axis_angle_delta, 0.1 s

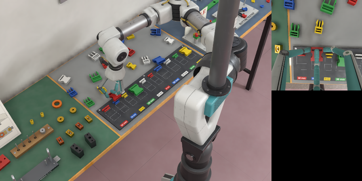R 461 -41 48, 12 -1 -99, -57 -82 -6, 34, tips 0 -27 200, 23 15 200, 14 -8 183. Camera -310 765 1362, 41 -51 -76, -79 -61 -1

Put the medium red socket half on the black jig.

position: -2.0 5.5 -0.5; rotation: 0.06 0.12 -0.99 0.5; gripper: 1.9; thumb: 0.0 0.8 -0.2; index: -0.9 -1.1 -0.3; middle: 0.0 0.0 0.0
